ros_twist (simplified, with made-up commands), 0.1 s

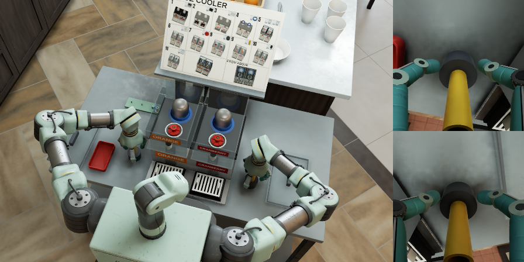R 482 -250 47, 0 0 -100, -75 -66 0, 59, tips 0 -37 147, 32 19 146, -34 19 146. L 473 250 45, 0 0 -100, 75 -66 0, 60, tips 0 38 147, 32 -19 146, -33 -19 146. Base. Camera -300 -156 1512, 54 10 -84, 25 -97 4

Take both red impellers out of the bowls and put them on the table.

right_twist: {linear: {x: 0.000, y: -0.001, z: 0.177}, angular: {x: 0.00, y: 0.00, z: 0.10}}
right_gripper: {position: 0.065}
right_thumb: {thumb_x: 0.000, thumb_y: 0.000, thumb_z: 0.000}
right_index: {index_x: 0.006, index_y: 0.010, index_z: 0.000}
right_middle: {middle_x: 0.000, middle_y: 0.000, middle_z: 0.000}
left_twist: {linear: {x: 0.000, y: 0.001, z: 0.175}, angular: {x: 0.00, y: 0.00, z: -0.12}}
left_gripper: {position: 0.064}
left_thumb: {thumb_x: 0.000, thumb_y: 0.000, thumb_z: 0.000}
left_index: {index_x: 0.000, index_y: 0.000, index_z: 0.000}
left_middle: {middle_x: 0.000, middle_y: 0.000, middle_z: 0.000}
cmd_vel: {linear: {x: 0.000, y: 0.000}, angular: {z: 0.00}}
